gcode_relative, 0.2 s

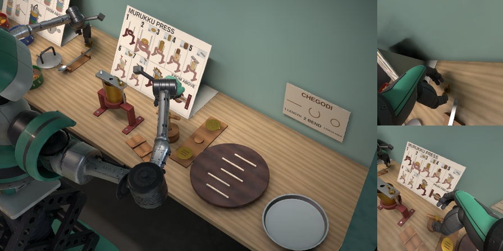R 480 -228 223, -7 38 -92, 98 19 0, 42, tips 15 18 124, 24 75 125, 6 76 125, -10 40 66, -21 40 59. L 699 403 40, -1 1 -100, -70 -71 0, 33, tips 15 -23 125, 23 -71 125, 6 -71 126, -10 -40 66, -21 -39 59. Base. Camera -408 -1111 1445, 51 44 -74, 62 -78 -4

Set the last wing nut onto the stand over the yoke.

T1 G91 G1 X0.0 Y0.0 Z0.0 A0.0 B0.0 C0.0 S41.7
T2 G91 G1 X0.4 Y-2.1 Z-16.3 A-0.1 B0.0 C-0.8 S33.6
